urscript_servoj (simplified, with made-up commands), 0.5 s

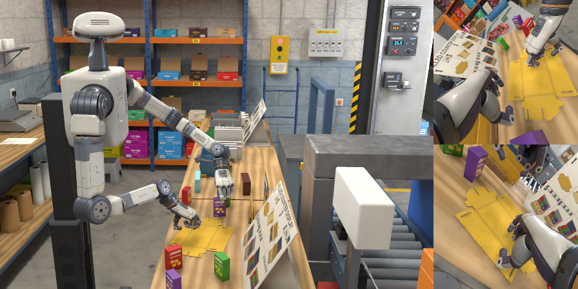R joints -1 13 -53 98 -23 -64 56, 368 -7 27, 0 0 -100, 100 10 0, 27, tips 16 18 106, 16 76 108, 6 44 74, -10 40 66, -22 39 60. L joints 46 38 -74 82 92 -44 -56, 503 99 111, 1 -7 -100, -14 99 -7, 33, tips 15 -14 109, 15 -80 110, 6 -44 74, -10 -40 66, -22 -39 60. Torso joints 912. Base. Camera 500 -1611 890, -1 96 -29, 100 1 1
right: servoj([-0.0258, 0.2280, -0.9207, 1.7189, -0.4045, -1.1116, 0.9696])
right: rq_move(183)
right: set_thumb([0.016, 0.018, 0.106])
right: set_index([0.016, 0.076, 0.108])
right: set_middle([0.006, 0.044, 0.074])
right: set_ring([-0.010, 0.040, 0.066])
right: set_little([-0.022, 0.039, 0.060])
left: servoj([0.7962, 0.6594, -1.2933, 1.4368, 1.6082, -0.7726, -0.9842])
left: rq_move(167)
left: set_thumb([0.015, -0.014, 0.109])
left: set_index([0.015, -0.080, 0.110])
left: set_middle([0.006, -0.044, 0.074])
left: set_ring([-0.010, -0.040, 0.066])
left: set_little([-0.022, -0.039, 0.060])
set_torso([0.912])
set_base([0.000, 0.000, 0.0000])

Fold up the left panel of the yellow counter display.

right: set_index([0.016, 0.076, 0.107])
right: set_little([-0.021, 0.039, 0.060])
left: servoj([0.6919, 0.5607, -1.2561, 1.2090, 1.6877, -0.7623, -1.2696])
left: set_index([0.015, -0.079, 0.110])
left: set_little([-0.021, -0.039, 0.060])
set_base([0.000, 0.000, 0.0002])
